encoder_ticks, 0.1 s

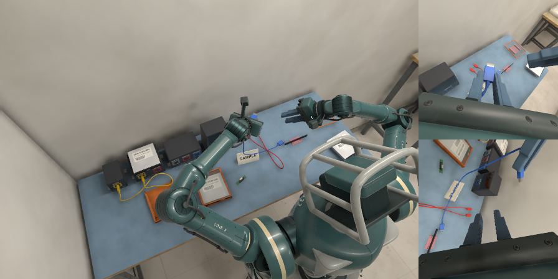R joints 85 51 -54 127 -98 74 -59, 440 -91 345, 54 54 -64, 45 45 77, 23. L joints -36 140 56 115 -65 32 18, 471 44 367, 49 -59 -64, -76 -65 1, 19. Torso joints 416. Base. Camera -62 410 1196, 52 -19 -83, -39 -92 -4
3021,2629,1429,3489,928,2890,1380,23,1644,3641,2689,3356,1306,2407,2255,19,416,0,0,2048

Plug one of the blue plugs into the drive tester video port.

3021,2629,1430,3489,929,2891,1380,23,1650,3613,2726,3353,1341,2456,2221,0,415,0,0,2048
